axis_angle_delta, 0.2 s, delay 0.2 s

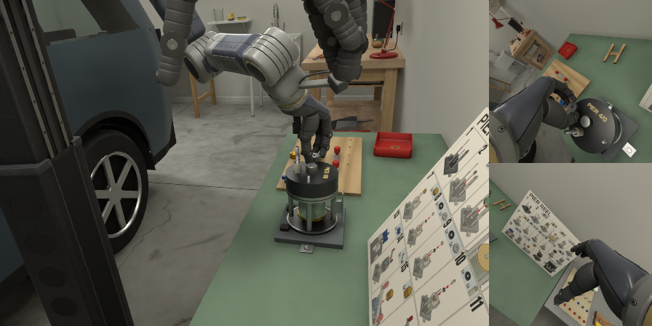R 369 -393 1248, 0 0 -100, 100 0 0, 96, tips 15 -12 123, 21 106 124, 4 106 125, -13 107 122, -28 104 102. L 449 21 995, 0 0 -100, -54 -84 0, 20, tips 14 -28 124, 24 -64 125, 6 -64 125, -10 -41 66, -21 -39 59. Base. Camera 387 -644 1288, -11 90 -42, 99 8 -8

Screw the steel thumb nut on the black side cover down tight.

right position: 0.0 0.0 0.0
left position: 0.0 0.1 0.0; gripper: 0.5; thumb: 0.1 -0.4 -0.1; index: 0.0 0.3 0.0; middle: 0.0 0.5 -0.2; ring: 0.0 0.0 -0.1; little: 0.0 0.0 -0.1
base: 0.0 0.0 0.0
